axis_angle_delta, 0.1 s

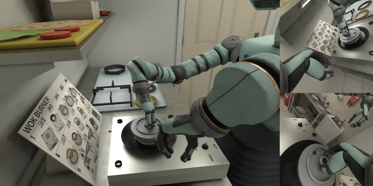R 527 62 147, 0 1 -100, -11 99 1, 24, tips 13 21 104, 20 57 105, 5 57 105. L 502 313 257, -1 0 -100, -82 58 1, 17, tips 12 -24 104, 19 -54 106, 6 -54 105. Base. Camera 588 563 537, -6 -88 -47, -100 9 -4

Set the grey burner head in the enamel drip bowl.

right position: 0.0 0.1 0.0; rotation: 0.84 0.16 0.52 0.3; gripper: 0.9; thumb: 0.4 3.2 -1.4; index: -0.3 -1.8 -0.6; middle: 0.0 -1.6 -0.8
left position: 0.0 0.0 0.0; rotation: 0.98 -0.17 0.09 0.1; gripper: 1.7; thumb: 0.0 -0.1 0.0; index: 0.0 0.0 0.0; middle: 0.0 0.0 0.0
base: 0.0 0.0 0.0
